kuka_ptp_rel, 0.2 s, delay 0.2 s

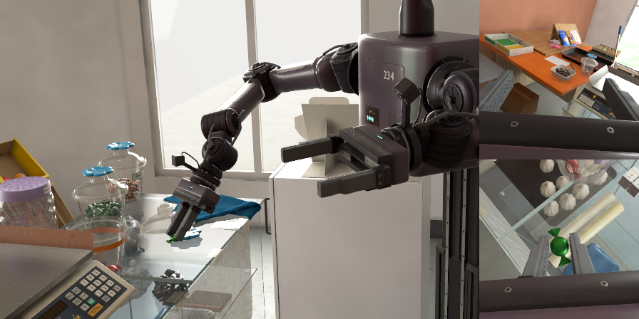R joints 68 65 -85 115 -40 -32 -74, 549 -200 69, 61 18 -77, 28 -96 0, 25. L joints -1 35 52 126 -61 -22 -107, 513 448 376, 100 -2 -7, -1 -99 13, 110. Torso joints 843. Base. Camera 884 1260 638, -31 -91 -26, -94 34 -6

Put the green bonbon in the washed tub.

R: PTP_REL {A1 5.28, A2 -7.05, A3 2.21, A4 -9.67, A5 -9.90, A6 4.41, A7 2.56}
R: GRIP(20.9)
L: PTP_REL {A1 -0.03, A2 -0.02, A3 0.10, A4 0.04, A5 -0.06, A6 0.05, A7 0.04}
